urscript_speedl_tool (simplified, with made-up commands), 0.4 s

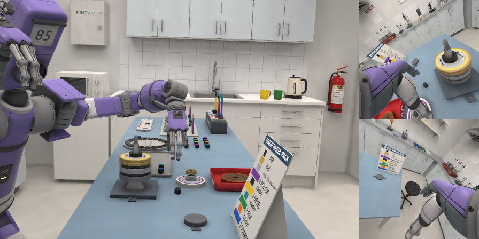R -335 64 779, 0 100 0, 88 0 -48, 96, tips 15 -12 123, 21 106 124, 4 106 125, -13 107 122. L -14 310 1200, -4 100 -3, -19 2 98, 96, tips 16 12 123, 23 -105 125, 6 -106 125, -10 -41 65. Base. Camera 427, 1 17 99, 100 -3 0

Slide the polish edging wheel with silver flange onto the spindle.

right: speedl(in_tool([0.000, 0.000, 0.000, 0.00, 0.00, 0.00]), a=5)
right: rq_move(0)
right: set_thumb([0.000, 0.000, 0.000])
right: set_index([0.000, 0.000, 0.000])
right: set_middle([0.000, 0.000, 0.000])
right: set_ring([0.000, 0.000, 0.000])
left: speedl(in_tool([-0.141, 0.038, 0.111, 0.00, 0.00, 0.00]), a=5)
left: rq_move(0)
left: set_thumb([0.000, 0.000, 0.000])
left: set_index([0.000, 0.000, 0.000])
left: set_middle([0.000, 0.000, 0.000])
left: set_ring([0.000, 0.000, 0.003])
set_base([0.000, 0.000, 0.000])
